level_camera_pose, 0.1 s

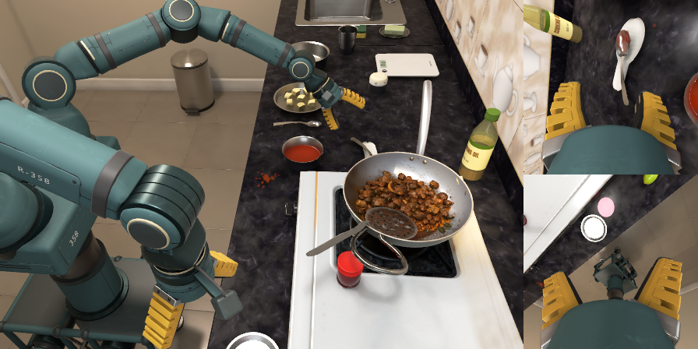R -121 507 290, 0 100 0, -60 0 -80, 87. L 202 702 975, 66 71 -24, -74 67 -6, 67. Camera 836, -4 68 73, 100 6 0
R470627322500600500440500420087 L551676494566571476426567494067

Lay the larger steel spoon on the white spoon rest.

L546665495566571476425566493087
